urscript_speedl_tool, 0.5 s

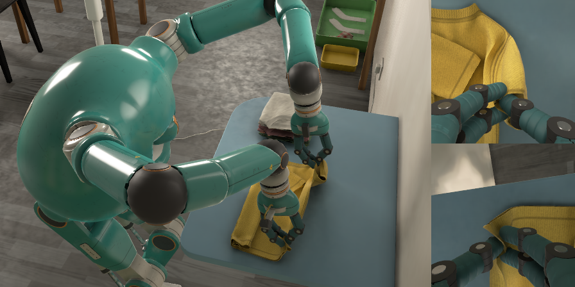R 153 914 715, 20 98 -9, -91 22 36, 0, tips 0 -8 146, 12 4 147, -12 4 146. L 241 859 909, 21 97 -9, 90 -22 -36, 0, tips 0 5 146, 12 -5 147, -12 0 146. Base. Camera 976, 0 66 75, 100 0 0

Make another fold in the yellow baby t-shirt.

speedl(in_tool([0.001, 0.031, -0.005, 0.19, 0.01, 0.00]), a=5) # right
rq_move(255) # right
set_thumb([0.000, 0.000, 0.000]) # right
set_index([0.000, 0.000, 0.000]) # right
set_middle([0.000, 0.000, 0.000]) # right
speedl(in_tool([-0.001, -0.092, -0.015, -0.17, 0.00, 0.00]), a=5) # left
rq_move(255) # left
set_thumb([0.000, 0.000, 0.000]) # left
set_index([0.000, 0.000, 0.000]) # left
set_middle([0.000, 0.000, 0.000]) # left
set_base([0.000, 0.000, 0.000])
